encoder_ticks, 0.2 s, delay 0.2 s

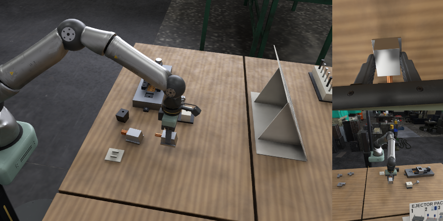R joints 58 52 -37 73 32 65 -6, 165 -620 922, 0 0 -100, -100 4 0, 40. Torso joints 509. Base. Camera -638 -711 1713, 76 10 -64, 18 -98 5
2705,2639,1623,2884,2412,2788,1982,40,509,0,0,2048

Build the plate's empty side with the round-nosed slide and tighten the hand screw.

2561,2616,1555,2936,2448,2795,2340,30,509,0,0,2048
